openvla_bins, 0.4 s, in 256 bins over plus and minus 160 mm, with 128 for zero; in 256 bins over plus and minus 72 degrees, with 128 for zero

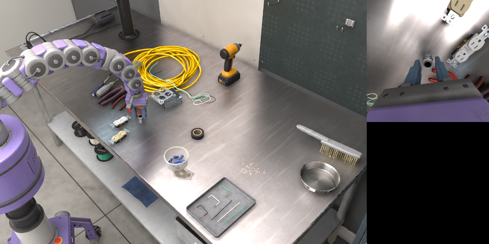R -209 -31 1759, 8 74 67, -100 3 9, 36. Base. Camera 1178, -7 -74 -67

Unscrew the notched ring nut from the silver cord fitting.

128 128 128 134 191 185 98 128 128 128
